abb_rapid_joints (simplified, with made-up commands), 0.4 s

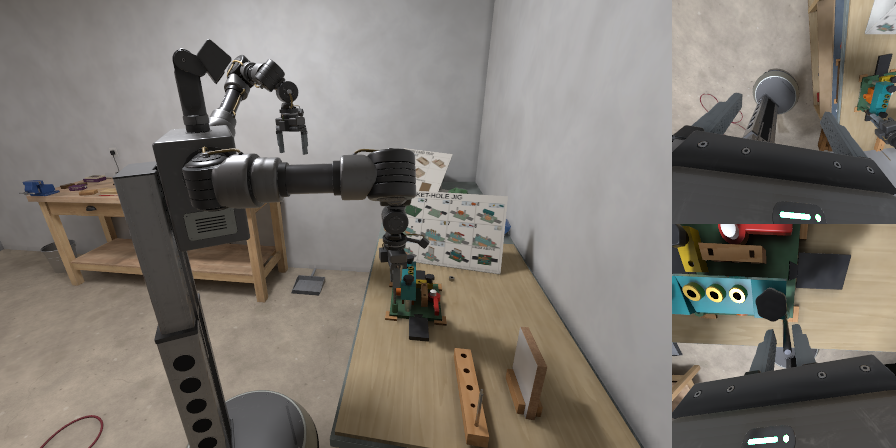R joints 92 28 -116 95 -64 -1 -7, 535 -226 139, 3 1 -100, -28 -96 -2, 24. L joints 149 41 -112 133 -73 44 -145, 359 261 489, 1 0 -100, 57 -82 0, 110. Torso joints 886. Base. Camera 99 -1005 691, 29 88 -37, 94 -33 -5
T_ROB_R: MoveAbsJ [92.3,27.7,-115.9,95.2,-64.0,-1.3,-6.5], v10, fine, tool0;
T_ROB_R: g_MoveTo 23.7;
T_ROB_L: MoveAbsJ [149.0,40.6,-111.6,133.2,-73.3,44.1,-144.6], v10, fine, tool0;
T_ROB_L: g_MoveTo 110.0;
Set_torso [886.4];
Set_base [0.0,0.0,0.0];

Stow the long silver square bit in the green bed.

T_ROB_R: MoveAbsJ [93.4,28.1,-115.4,96.3,-64.9,-0.8,-6.0], v30, fine, tool0;
Set_base [0.1,0.0,0.0];
